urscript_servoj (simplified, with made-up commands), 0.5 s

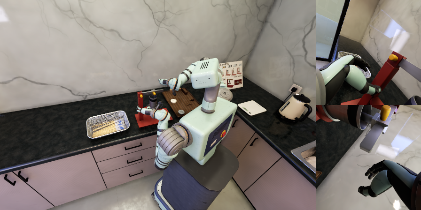R joints 108 57 -92 129 77 -122 81, 506 -169 304, 53 -74 -42, 82 58 1, 32, tips 13 17 104, 18 62 105, 3 62 105. L joints 14 0 -36 132 -22 -95 144, 461 88 208, 87 -40 -29, -42 -91 0, 55, tips 13 -6 104, 18 -73 106, 3 -73 105. Torso joints 262. Base. Camera -205 583 918, 55 -53 -64, -67 -74 5
right: servoj([1.8885, 0.9903, -1.6003, 2.2565, 1.3361, -2.1337, 1.4103])
right: rq_move(152)
right: set_thumb([0.013, 0.017, 0.104])
right: set_index([0.018, 0.062, 0.105])
right: set_middle([0.003, 0.062, 0.105])
left: servoj([0.2436, -0.0031, -0.6197, 2.2989, -0.3778, -1.6642, 2.5065])
left: rq_move(82)
left: set_thumb([0.013, -0.006, 0.104])
left: set_index([0.018, -0.073, 0.106])
left: set_middle([0.003, -0.073, 0.105])
set_torso([0.262])
set_base([0.000, 0.000, 0.0000])

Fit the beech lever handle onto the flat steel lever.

right: servoj([1.7377, 1.1149, -1.5936, 2.0122, 1.3169, -1.9145, 1.3932])
right: rq_move(153)
right: set_thumb([0.013, 0.016, 0.104])
left: servoj([0.3367, -0.0097, -0.6136, 2.2085, -0.3977, -1.6989, 2.6009])
left: set_thumb([0.013, -0.006, 0.105])
left: set_middle([0.003, -0.074, 0.105])
set_base([0.000, 0.000, 0.0001])
